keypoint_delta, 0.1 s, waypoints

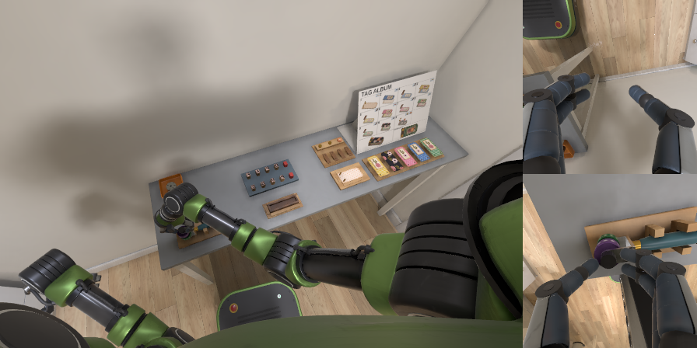R -294 827 262, 1 100 0, 96 -1 29, 28, tips 0 -23 146, 12 21 146, -12 22 146. L -547 779 73, 0 100 0, -100 0 -8, 50, tips 0 34 145, 12 -33 147, -12 -33 147. Base. Camera 922, 0 86 52, 100 0 0

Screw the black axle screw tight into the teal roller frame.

R500499501511499473484500528t500500500i500501501m500500500 L500500501504501499495501497t500500500i500500500m500500500 B500500500
